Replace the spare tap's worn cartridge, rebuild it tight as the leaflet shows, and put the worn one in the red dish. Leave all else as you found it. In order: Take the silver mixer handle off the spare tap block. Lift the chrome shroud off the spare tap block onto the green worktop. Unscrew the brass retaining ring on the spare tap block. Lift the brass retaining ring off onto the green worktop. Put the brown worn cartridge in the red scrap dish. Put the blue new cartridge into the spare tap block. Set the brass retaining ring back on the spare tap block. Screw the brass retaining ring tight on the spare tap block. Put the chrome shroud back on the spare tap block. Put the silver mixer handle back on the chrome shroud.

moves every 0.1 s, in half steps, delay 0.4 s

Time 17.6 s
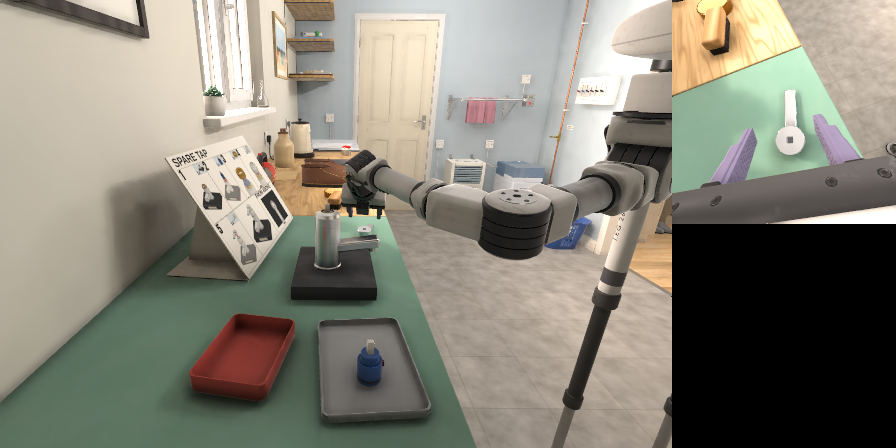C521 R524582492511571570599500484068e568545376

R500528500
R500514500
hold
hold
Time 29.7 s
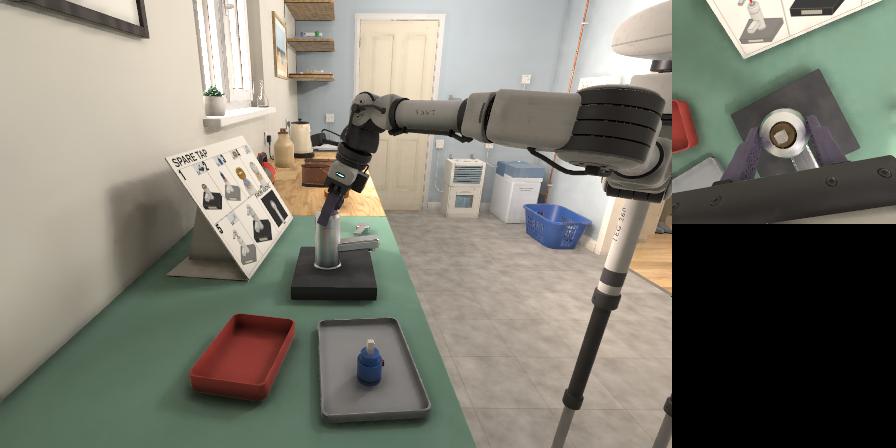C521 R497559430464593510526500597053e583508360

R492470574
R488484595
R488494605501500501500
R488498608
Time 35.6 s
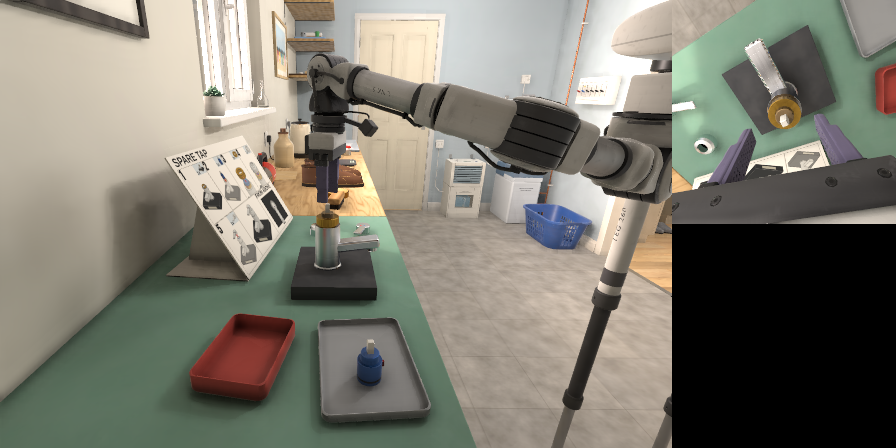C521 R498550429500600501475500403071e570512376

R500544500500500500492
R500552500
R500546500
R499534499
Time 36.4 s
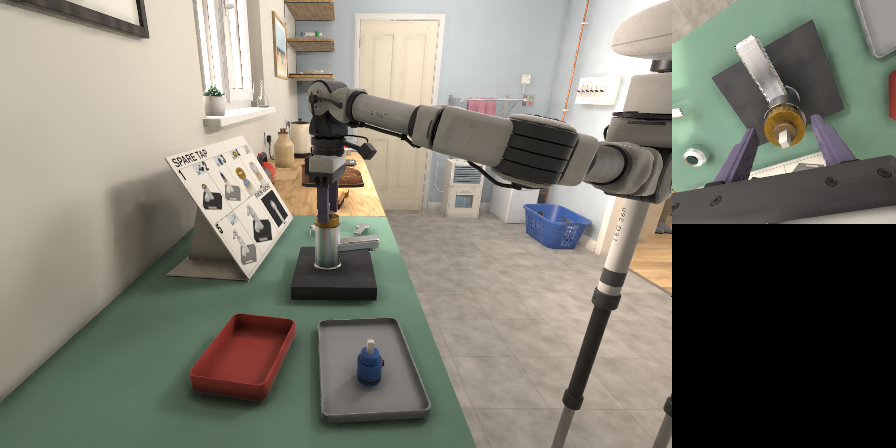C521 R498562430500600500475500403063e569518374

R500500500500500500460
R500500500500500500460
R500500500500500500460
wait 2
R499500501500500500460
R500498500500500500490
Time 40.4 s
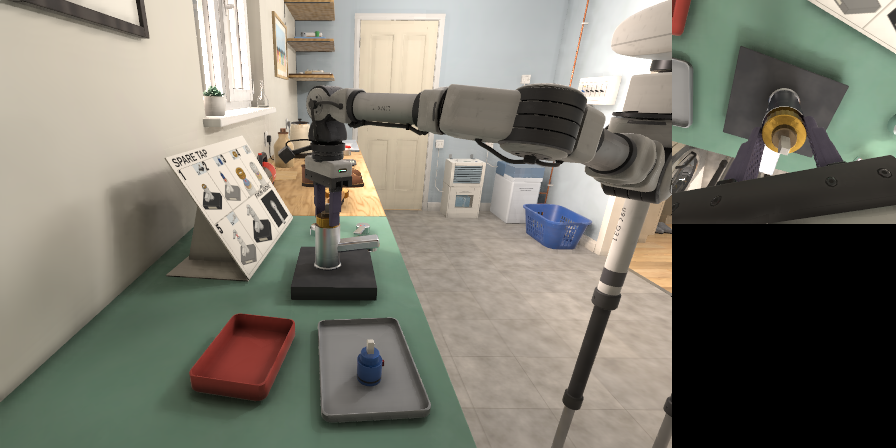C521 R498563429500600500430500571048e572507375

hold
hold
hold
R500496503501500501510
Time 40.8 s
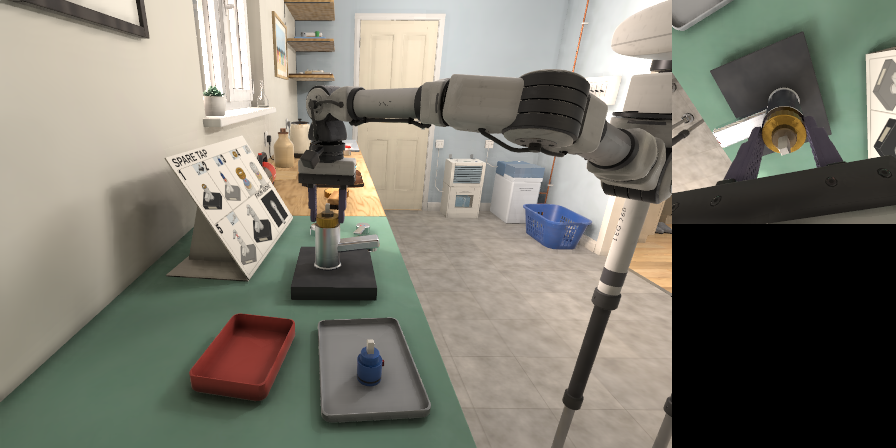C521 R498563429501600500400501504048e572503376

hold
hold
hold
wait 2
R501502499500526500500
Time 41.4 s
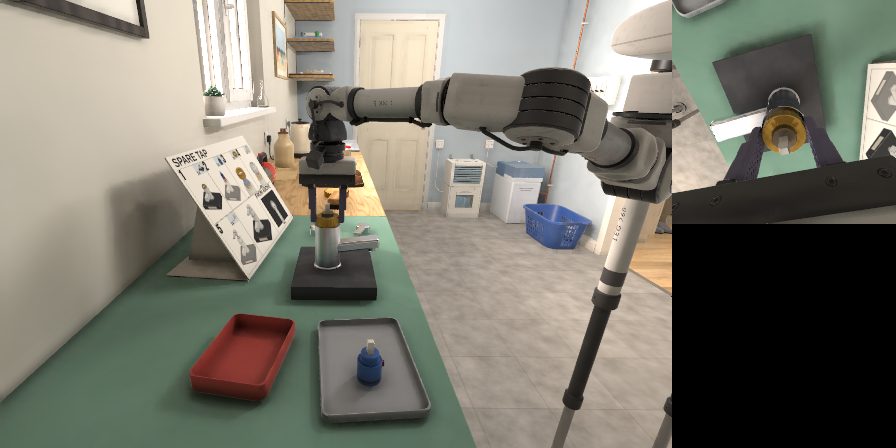C521 R498563429500600500400500503058e572503376

R500500500500572500500
R500500500497604500500
R500500500497614500500
R501500501500614500500
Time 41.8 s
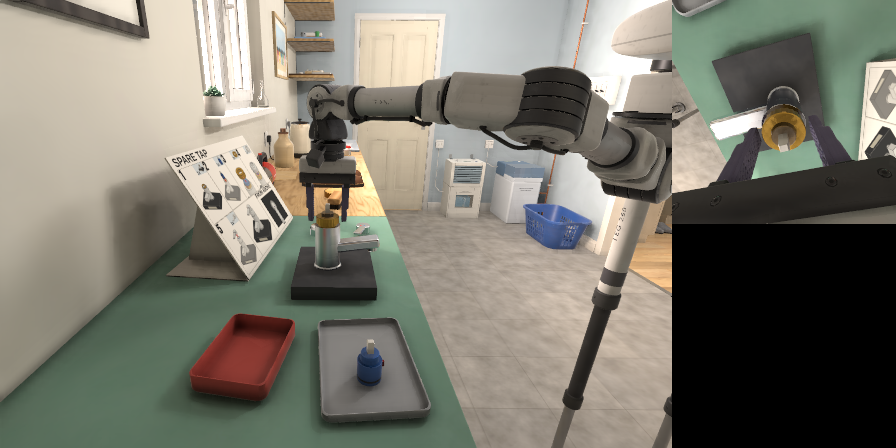C521 R498563429500600501401500510058e572504376

R500502500500614500500
R499500499499614501500
R500500500499616501500
R500500500500616500500
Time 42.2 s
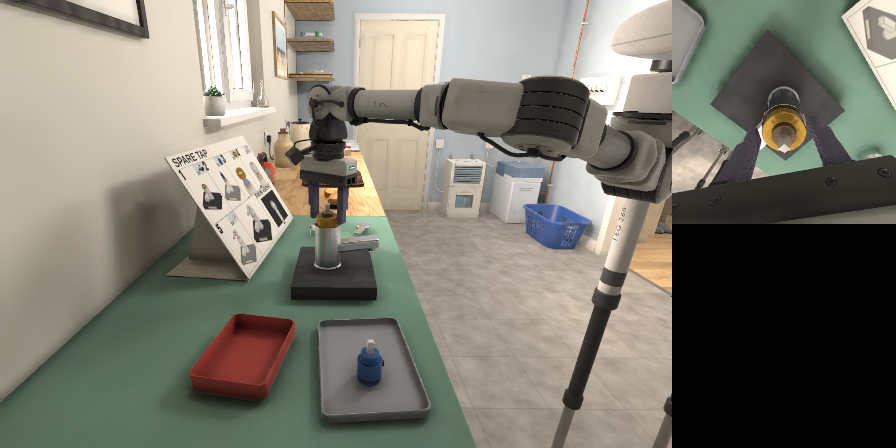C521 R499563429500600500431500572058e572507375

R500500500499614499500
R500500500497614500500
R500500500499616501500
R500500500500616500500
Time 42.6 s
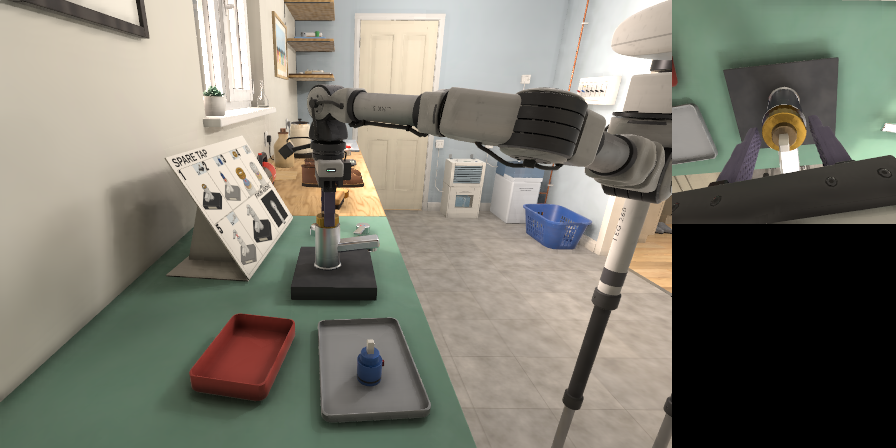C521 R499563429500600501510500599058e571510374

R500500500500614500500
R500502500500614500500
R501502499497616500500
R500500500497616500500
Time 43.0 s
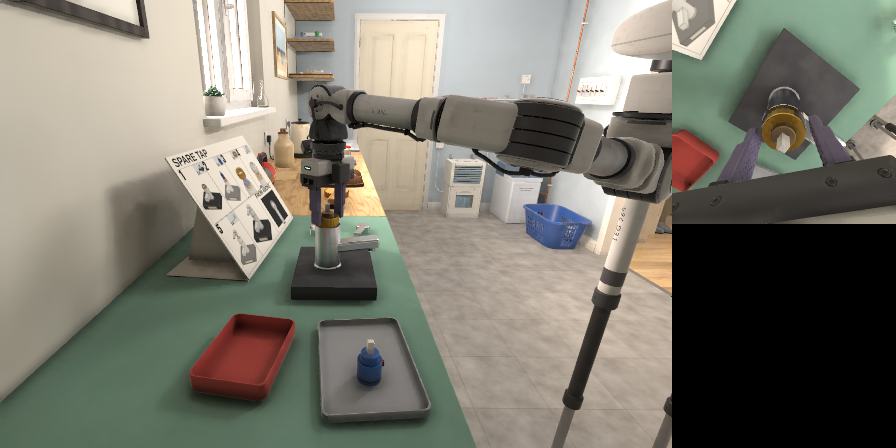C521 R498563429500600500582500557058e570513374

R499500501500614500500
R500500500500614500500
R501500499497616500500
R500500500497616500500
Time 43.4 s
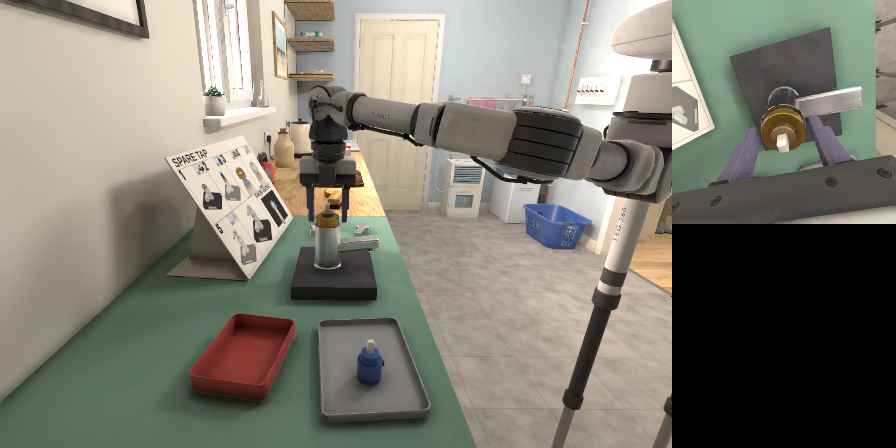C521 R499563429500600500597500475058e570515374

R499500501500614500500
R500500500500588500500
R501500499500544500500
hold
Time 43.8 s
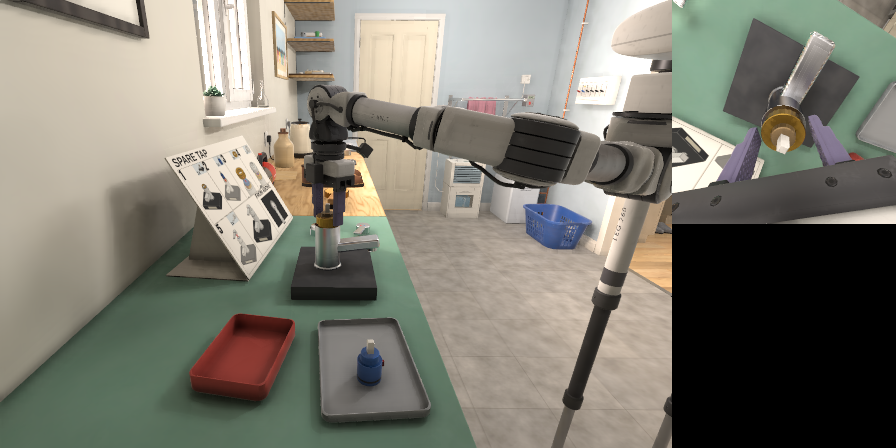C521 R499563429500600500544500410058e570517374

hold
hold
hold
hold
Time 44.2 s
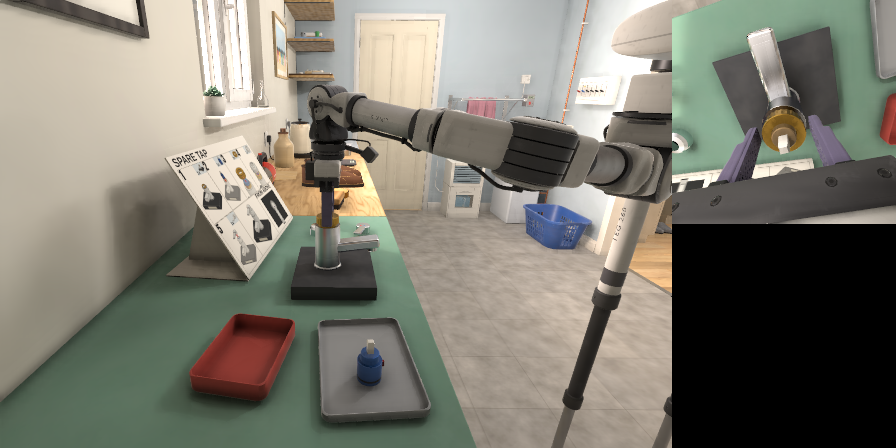C521 R499563429500600501494501400058e570518374

R500502500
hold
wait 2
R500500500500500500460
R500500500500500500460
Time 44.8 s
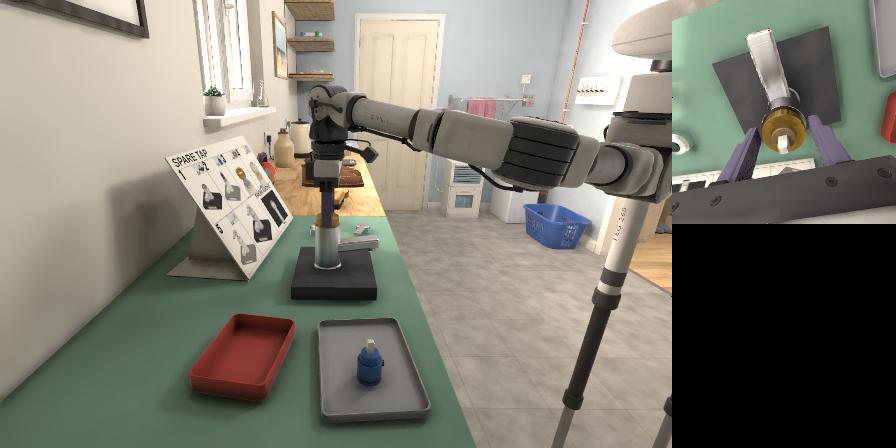C521 R499563429500600501494501400058e570518374

R500500500500500500460
R500500500500500500460
R500500500500500500490
R500500500500500500490
R500500500500474500490
R500500500500426500500
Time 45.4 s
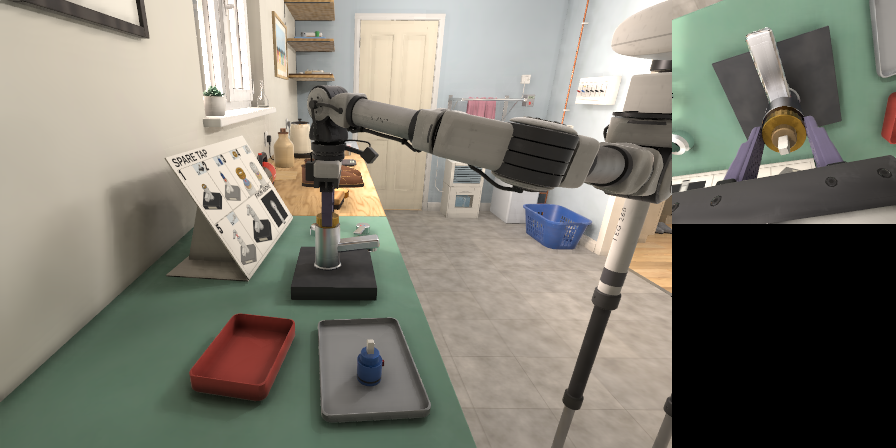C521 R499563429500600501494501400048e570518374

R500500500500392500500
R499500499500382500500
R499500499501380499500e499500501
R499500499501380499500
R500500497501380501500
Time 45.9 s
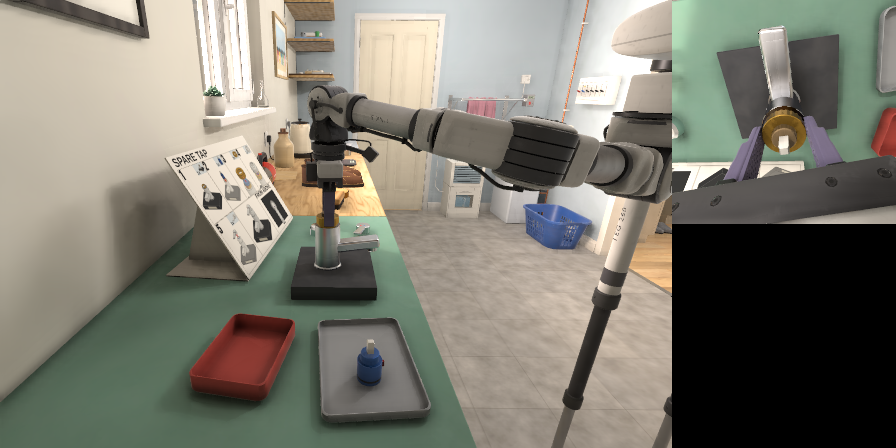C521 R499563429500600500530500404048e570517374

R500500497500380500500
R500500497500380500500
R501500499500380500500
R501500499501380501500
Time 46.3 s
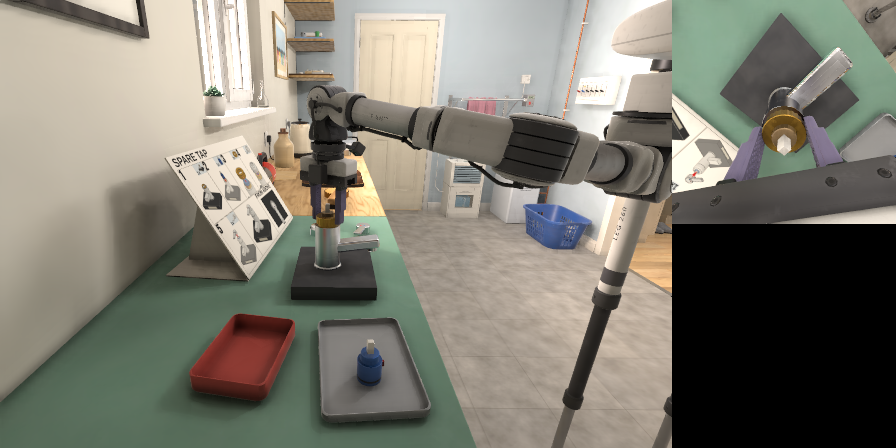C521 R498563430500600500596500474048e570516374

R501500499501380501500
R503500497501380499500
R503500497501380499500
R503500500501380499500
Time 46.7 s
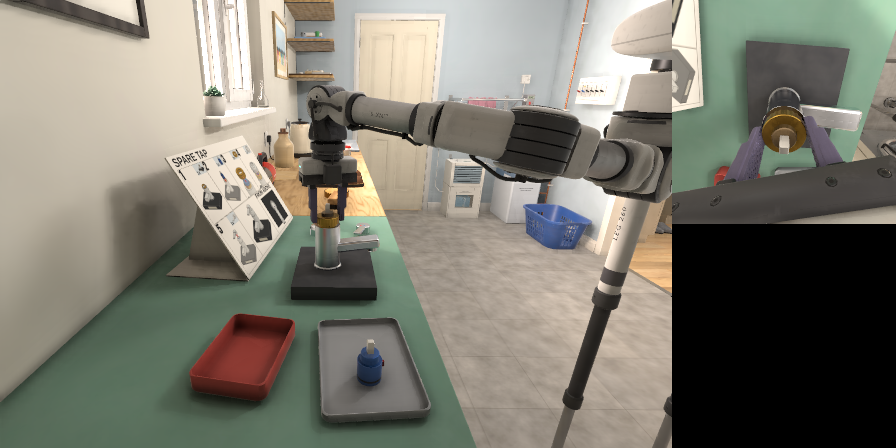C521 R498563430500600500587500549048e570513374

R503498500501380499500
R503498500503380500500
R503498500503380500500
R503498500503380500500
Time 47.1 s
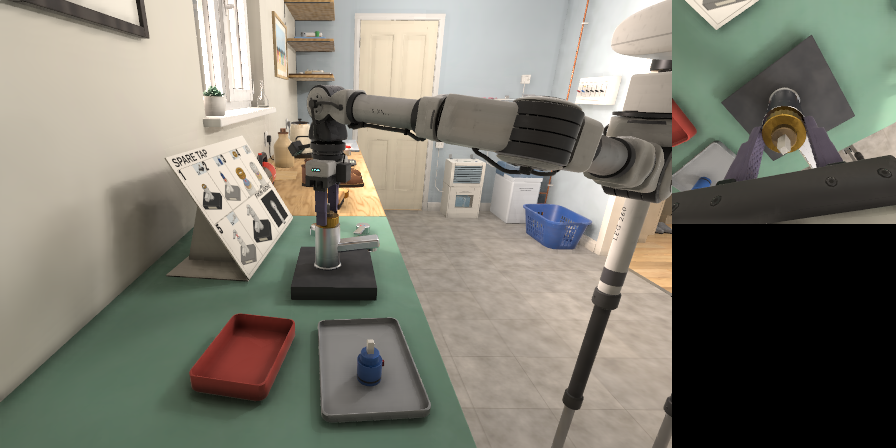C521 R498563429500600500516500599048e571510375

R503498500503380500500
R501498501504380501500
R501498501501380501500
R501498501501408501500
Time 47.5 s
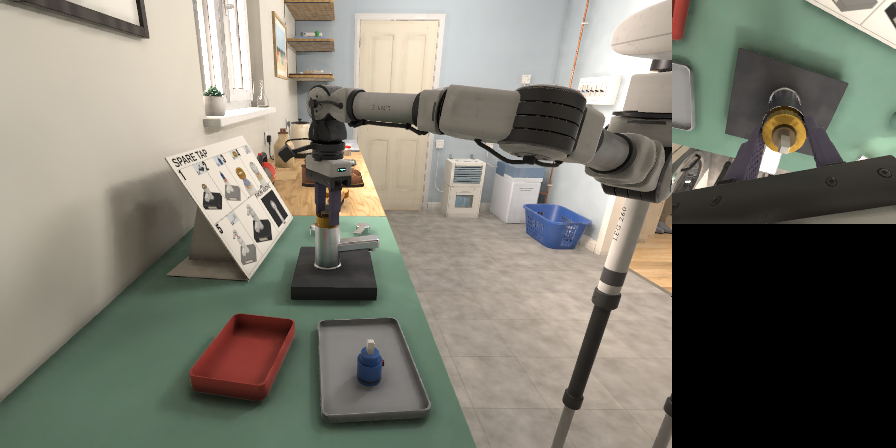C521 R498563429500600499432501574048e571507376

R501498501501456501500
hold
R500498500499498501500
hold
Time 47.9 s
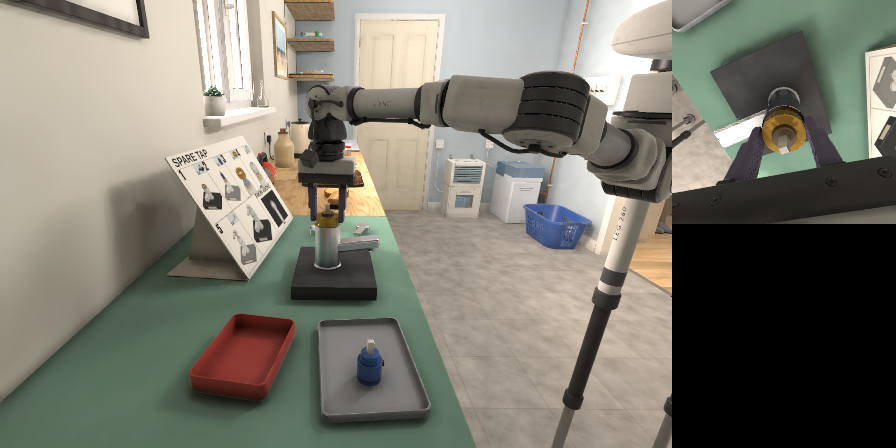C521 R498563429501600500400501495048e572503376

hold
R500498503501502501510
hold
hold
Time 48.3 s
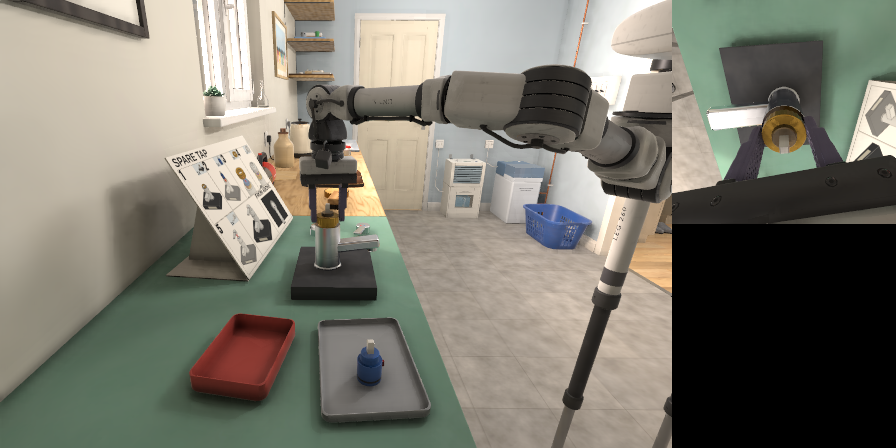C521 R498563429501600500401501484048e572503376

R500498500499500501500
hold
R500500500
R500502500500528500500
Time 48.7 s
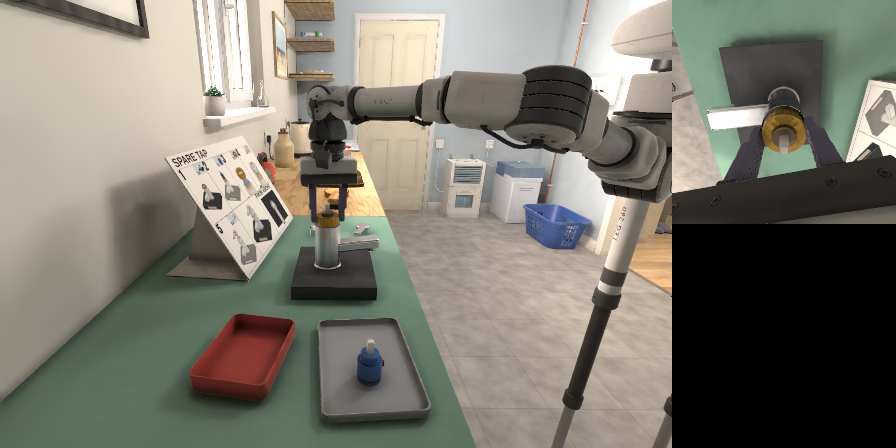C521 R498563429501600501401501484048e573503376

R500502500500574500500
R500500500500608500500
R500500500497618500500
R500500500497620500500
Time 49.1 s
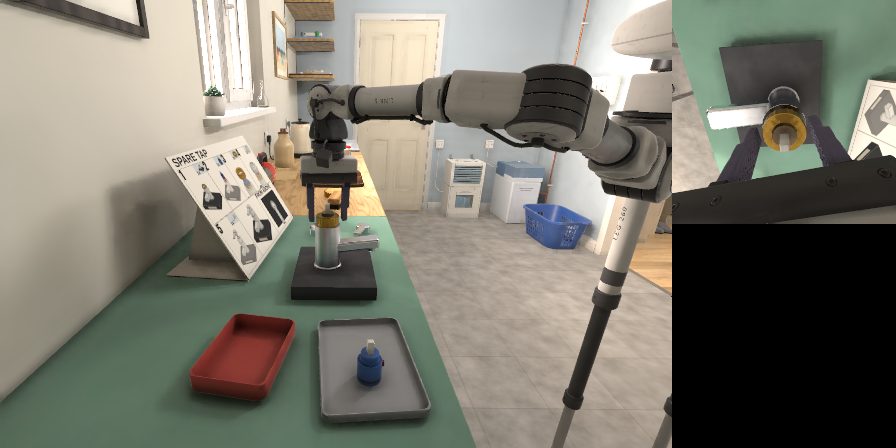C521 R498563429500600500400500492058e572503376

R500500500500620500500
R500500500500620500500
R500500500499620501500
R500502500499620501500
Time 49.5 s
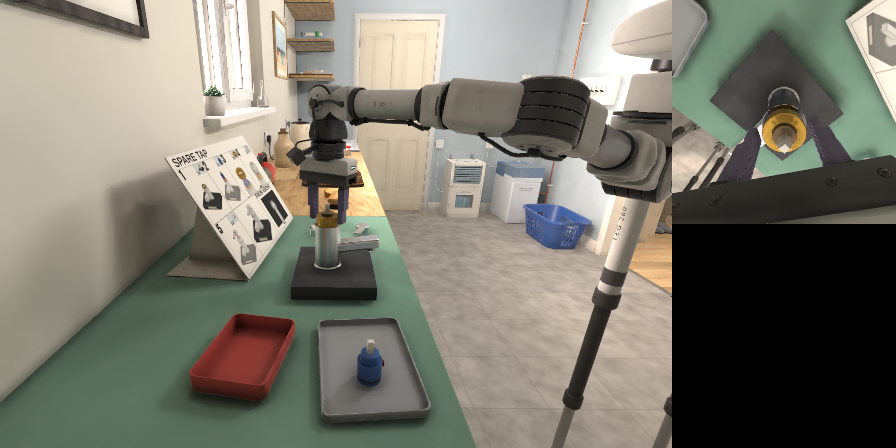C521 R498563429500600500428500569058e572507375

R500500500499618499500
R500500500499618499500
R500500500500620500500
R500500500499620501500
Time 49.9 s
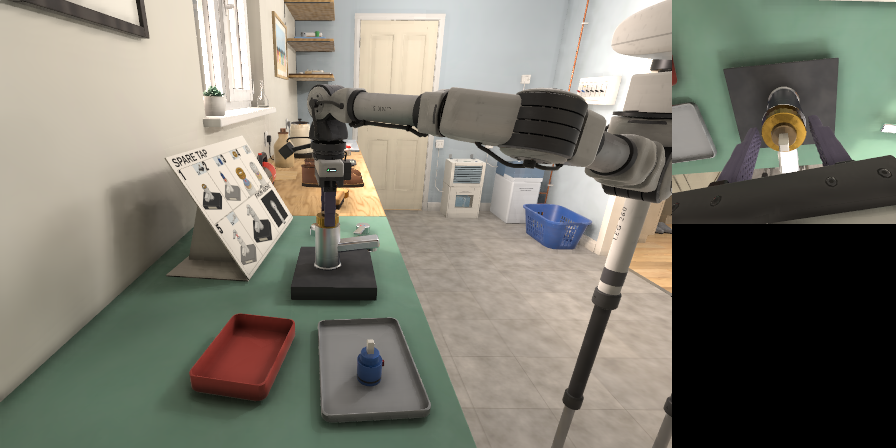C521 R498563429500600500509500600058e571510374

R500500500499620501500
R500500500500620500500
R500502500499620499500
R500500500497620500500
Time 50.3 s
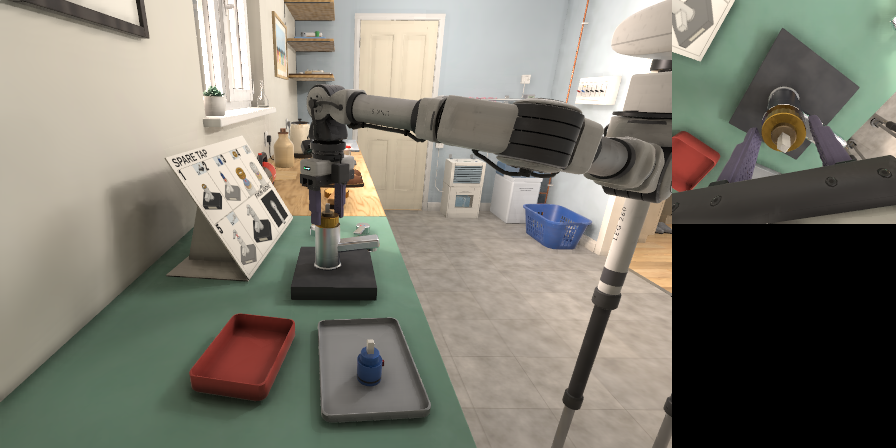C521 R498563429500600500589500546058e570513374

R501500501499620501500
R500500500500620500500
R500500500499620499500
R500500500499618499500
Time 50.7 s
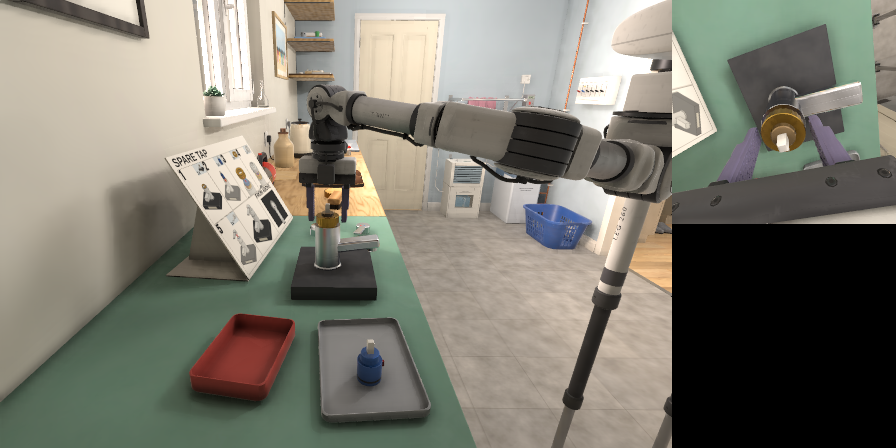C521 R498563429500600500595500469058e570515374

R500500500499618501500
R500500500499594501500
R500500500500546500500
hold
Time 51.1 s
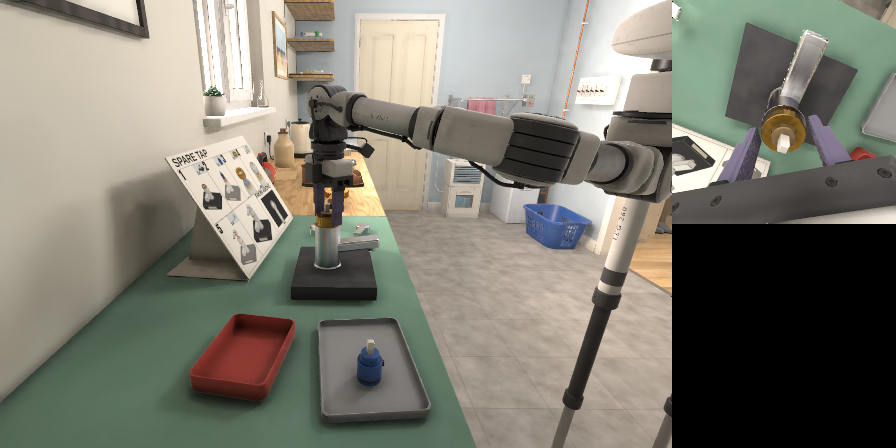C521 R499563429500600500525500403058e569517374

hold
R500500500500500500460
R500500500500500500460
R500500500500500500460
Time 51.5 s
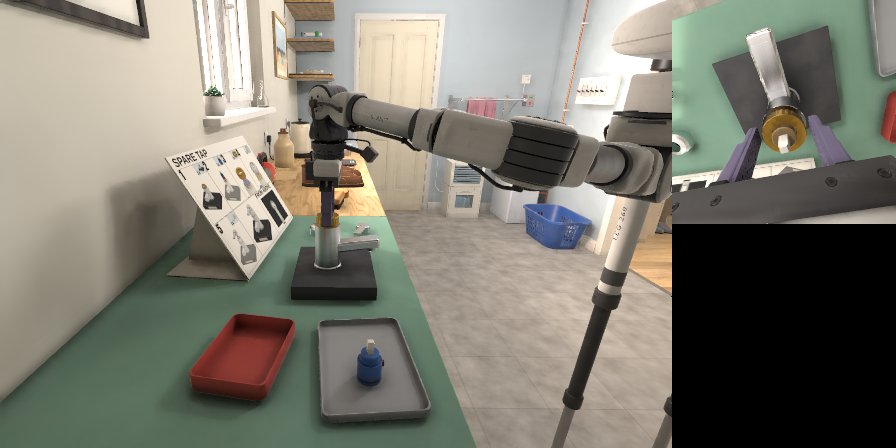C521 R499563429500600501493501400058e569518374

R500500500500500500460
R500500500500500500490
R500500500500500500490
R500500500500492500490
R500500500500450500500
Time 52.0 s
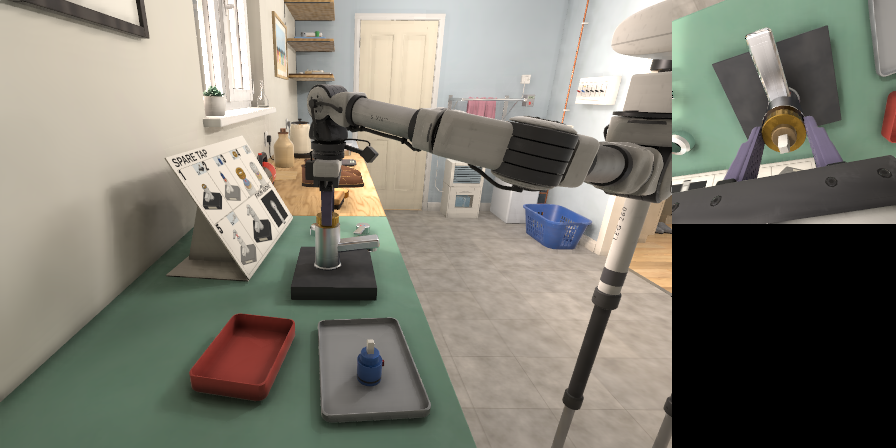C521 R499563429500600501493501400048e569518374

R500500500500404500500e499502501
R500500500500384500500
R500500500501382499500
R500500500503380500500
R500500500501380501500
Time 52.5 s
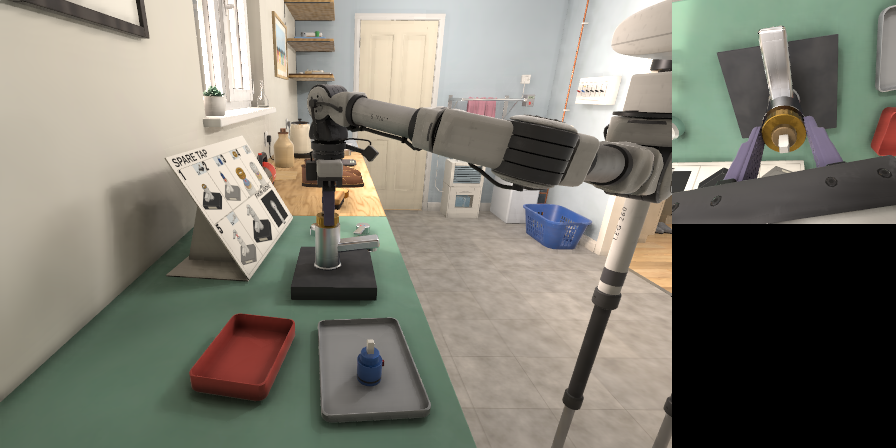C521 R498563429500600500540500408048e569518374

R500500497501380501500
R500500497501380501500
R501500499501380501500
R501500499501380501500
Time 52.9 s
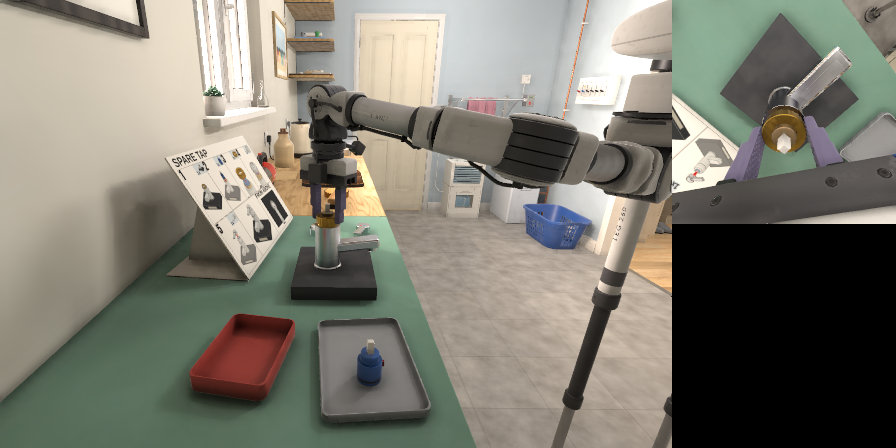C521 R498563430500600500593500463048e570516374

R501500499501380501500
R501500499500380500500
R501500499500380500500
R501500499501380499500
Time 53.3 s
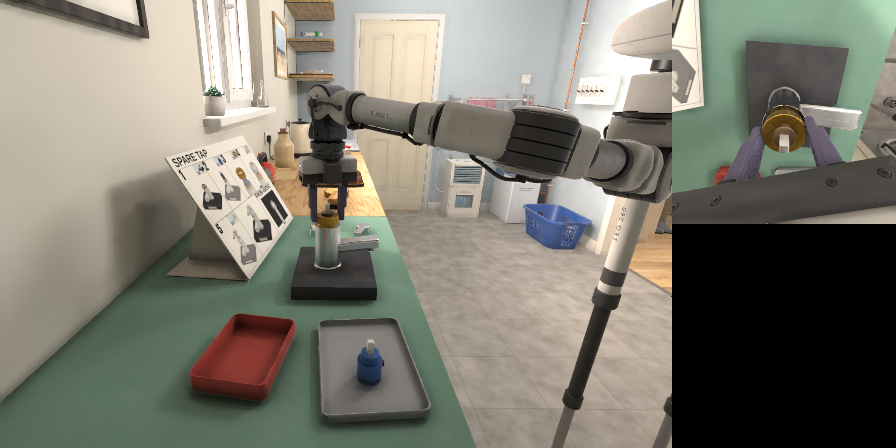C521 R498563430500600500587500549048e570514374

R501500499501380499500
R501500499501380499500
R501500499503380500500
R501500499503380500500
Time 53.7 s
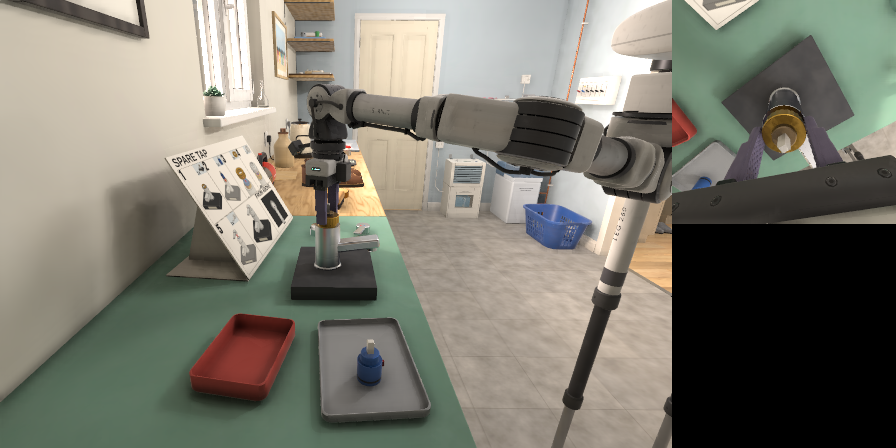C521 R498563429500600500516500599048e571511375

R500500500503380500500
R500500500501380501500
R500500500501380501500
R500500500501388501500
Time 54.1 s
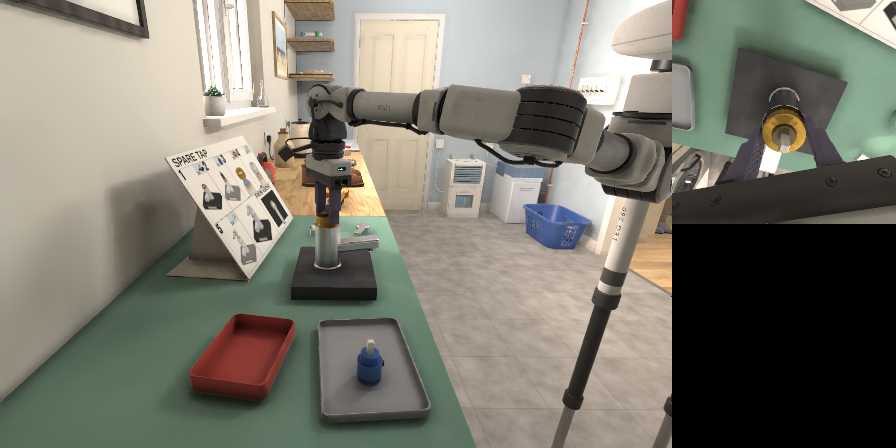C521 R498563429500600500433500574048e571507375

R500500500501430501500
hold
hold
hold
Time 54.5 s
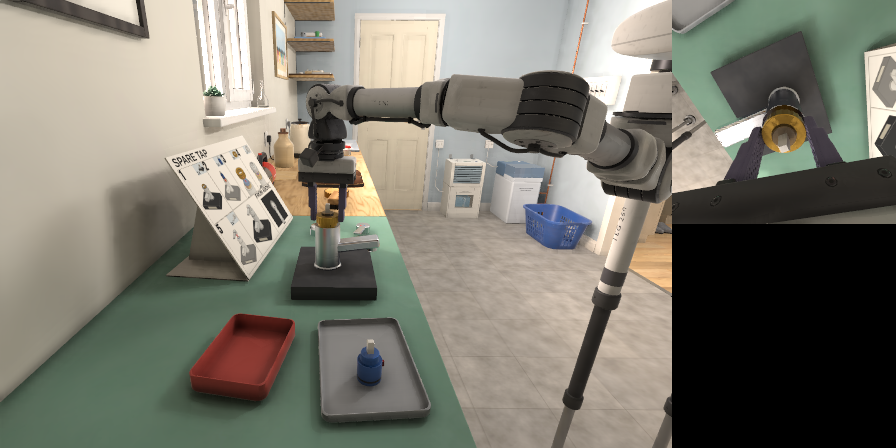C521 R498563429501600500400501496048e572503376

R500500500501500501510
hold
hold
R500500500499500501500
hold
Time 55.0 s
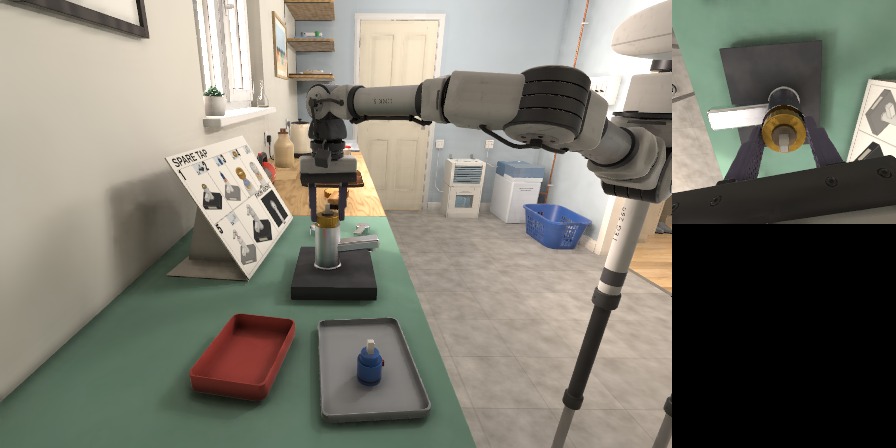C521 R498563429501600500401501485048e572503376

hold
R500500500500526500500
R500500500500574500500
R500500500500608500500
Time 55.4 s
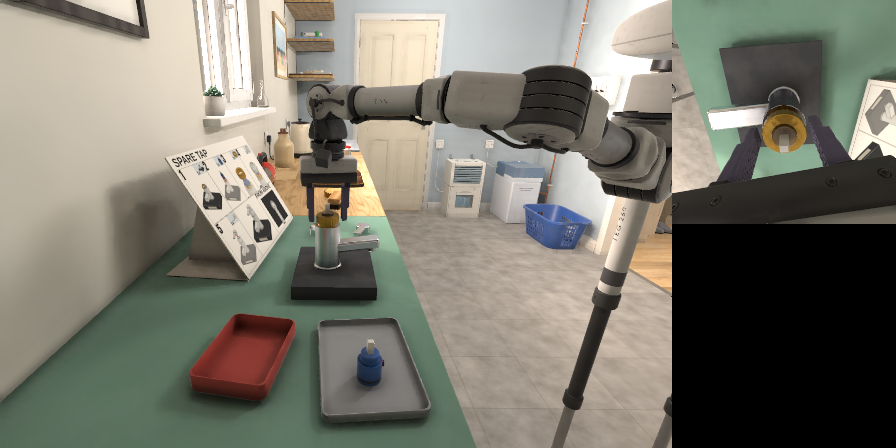C521 R498563429500600500401500485058e572503376

R500500500499618501500
R499500501499618501500
R500500500497618500500
R500500500499620499500
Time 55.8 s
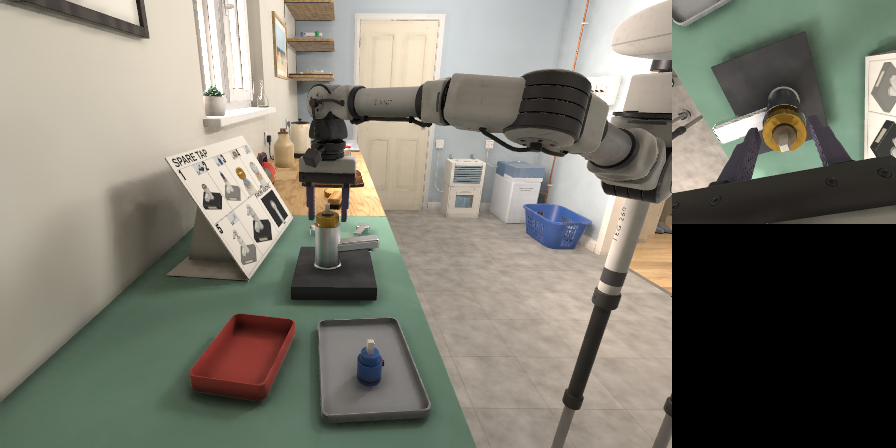C521 R498563429500600500405500532058e572505376

R500500500500620500500
R500500500500620500500
R500500500499620501500
R500502500499618501500
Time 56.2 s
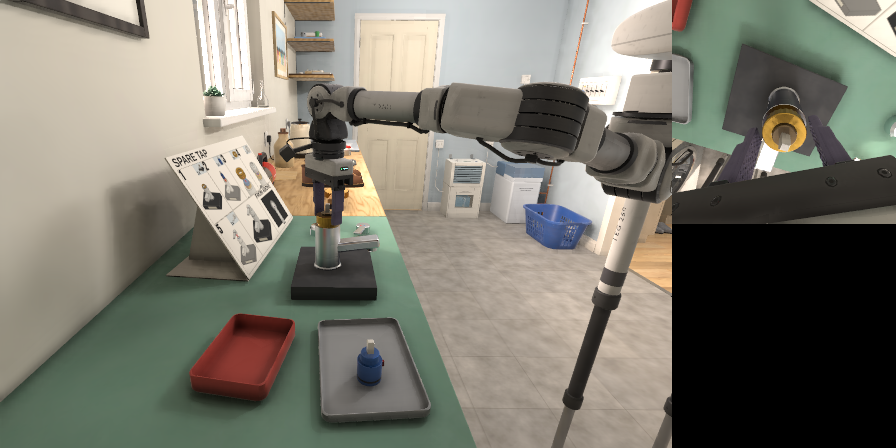C521 R498562429500600500465500594058e571508375

R500500500499618499500
R500500500499620499500
R500500503500620500500
R500500500499620501500
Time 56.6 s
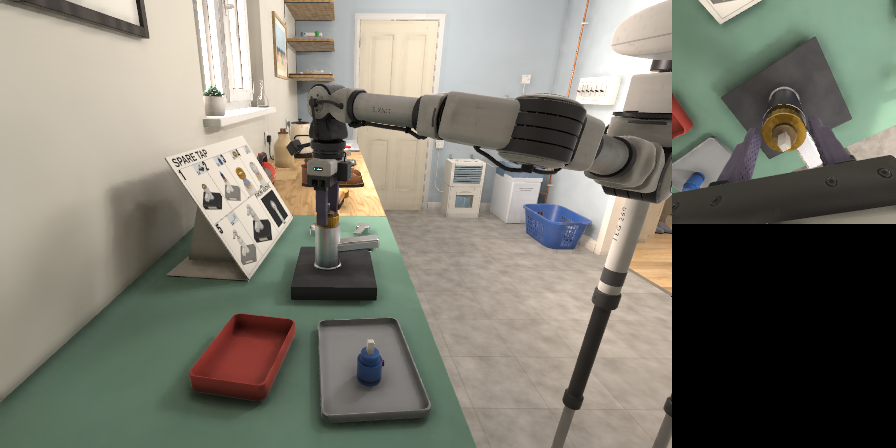C521 R498563429500600500560500580058e571512374

R501500499499618501500
R500500500499618499500
R500500500499620499500
R500502500500620500500
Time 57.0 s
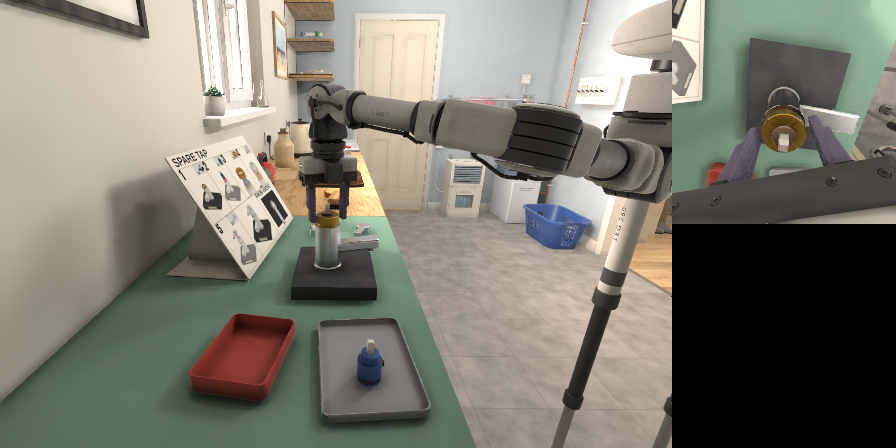C521 R498562429500600500599500514058e570514374

R500502500499620501500
R500500500499620501500
R501498501499618499500
R500500500499592499500
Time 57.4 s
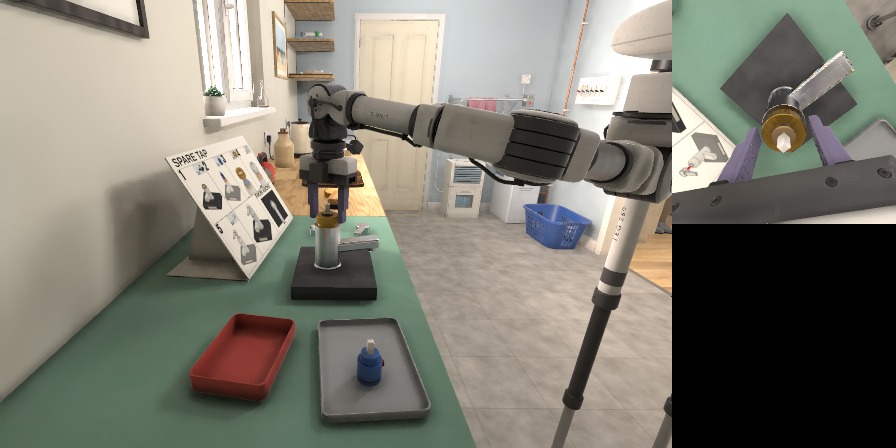C521 R498563429500600501573500432058e570516374

R500502500500546500500
hold
hold
hold
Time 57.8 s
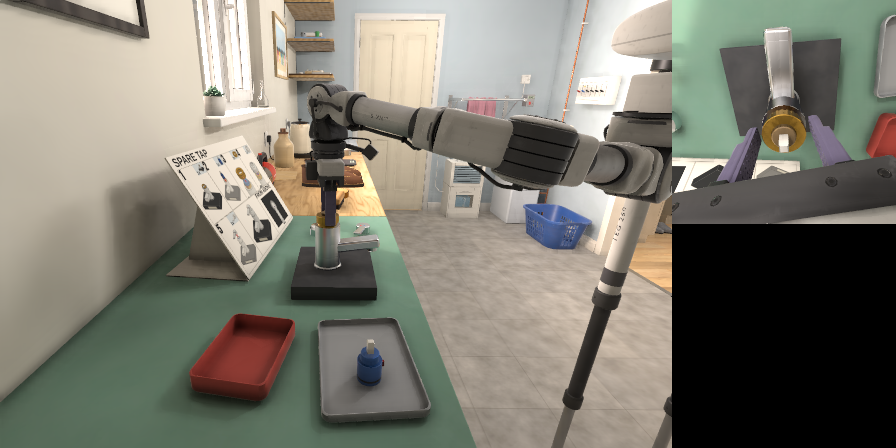C521 R499562430500600500500500400058e569518374

R500500500500500500460
R500500500500500500460
R500498500500500500460
hold
R500500500
R500500500500500500490
R500500500500474500490
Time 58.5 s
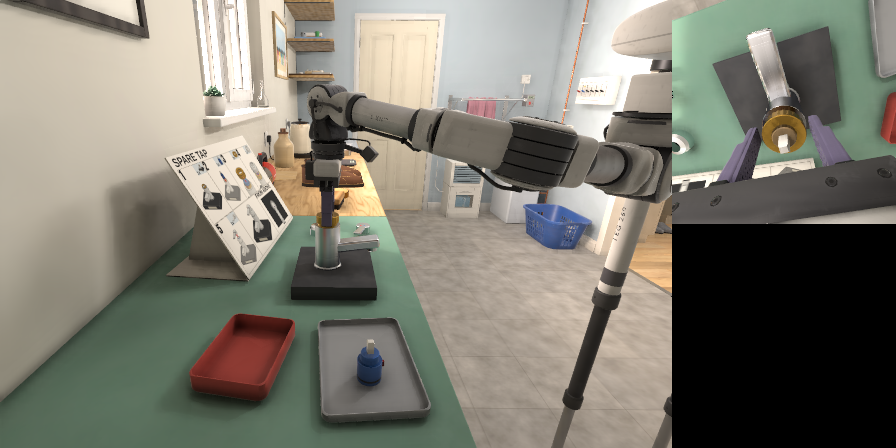C521 R499563429500600500494501400058e569518374

R500500500500430500490
R500500500500400500500e500500500
R499500499500392500500
R499500499500390500500
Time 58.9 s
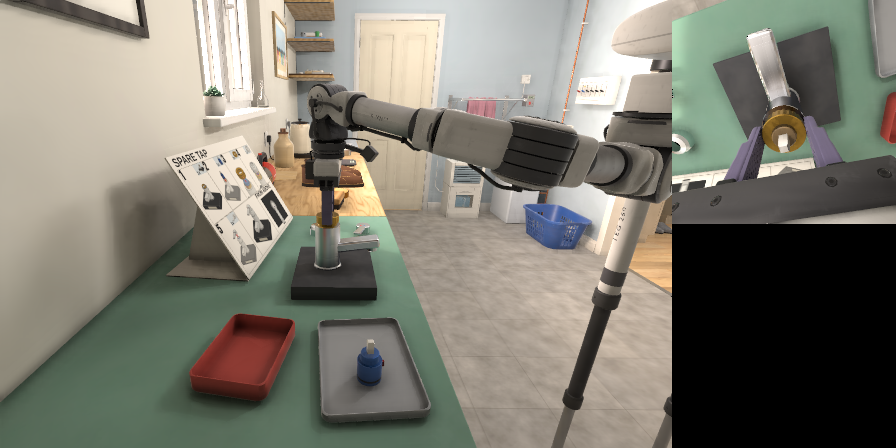C521 R499562429500600500496500400048e569518374

R499500499501390501500
R499498499501390501500
R500498497503388500500
R500498497501388501500
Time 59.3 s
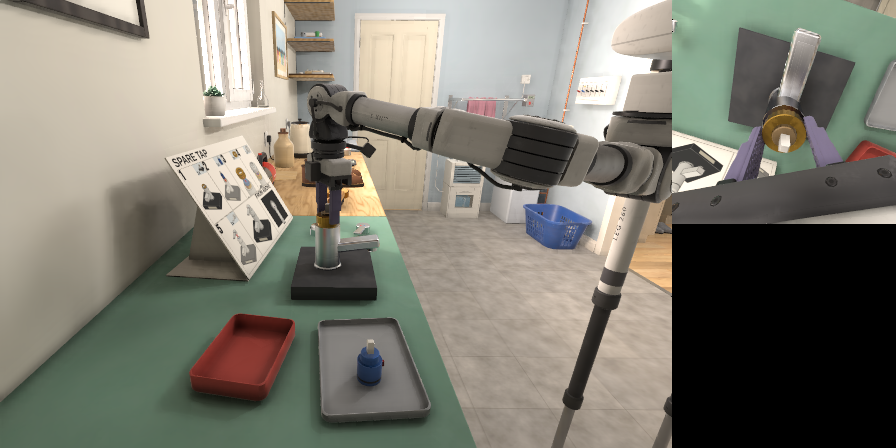C521 R499562430500600500563500423048e569517374

R500498497500390500500
R500498497500390500500
R501498499500388500500
R501498499500388500500
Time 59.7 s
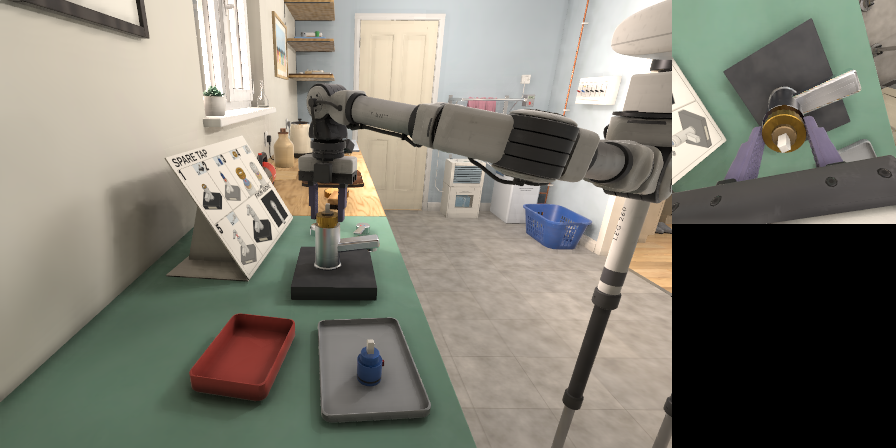C521 R498562430500600501600500495048e570515374

R501496499500390500500
R501496499503390500500
R501496499503390500500
R501496499501390499500
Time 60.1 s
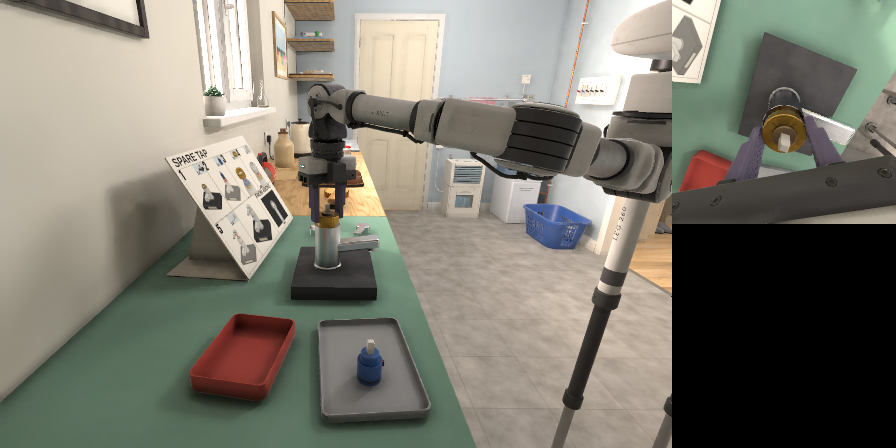C521 R498562430500600500571500570048e570512375

R501496499501388499500
R501496499501388501500
R500496500501390501500
R500496500501390501500
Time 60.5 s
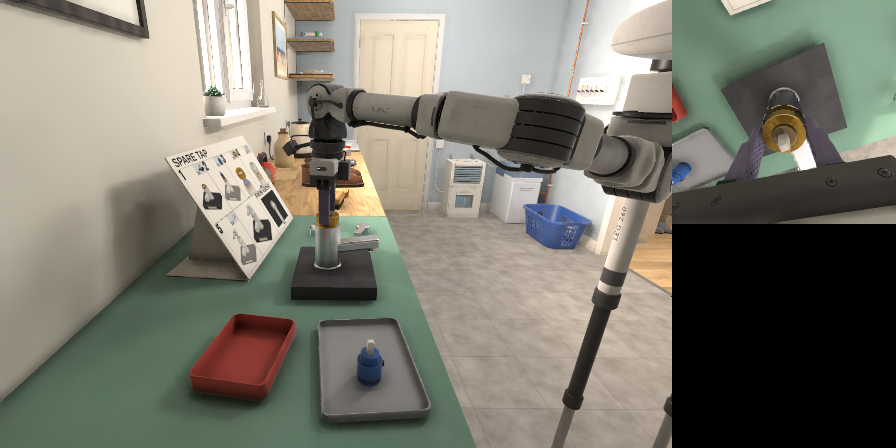C521 R498562429500600500497500600048e571509375

R500494500501390501500
R500494500501390501500
R500498500503390500500
R500500500501414499500
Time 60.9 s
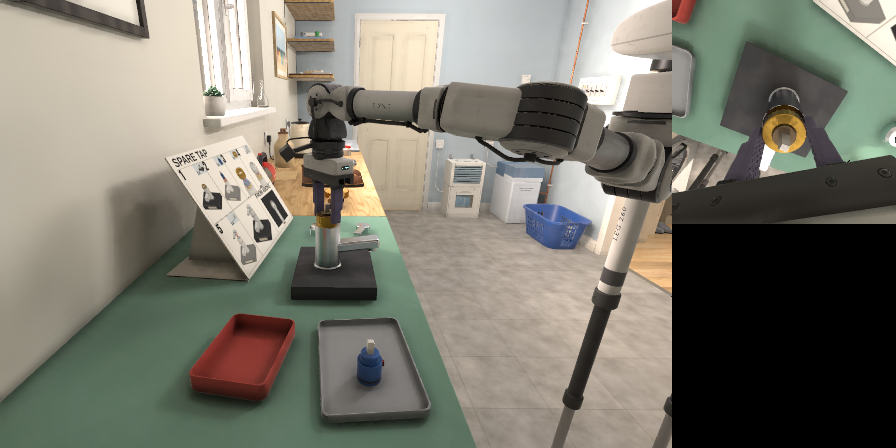C521 R498562429500600500424500565048e572506376

R500500500500458500500
hold
hold
hold
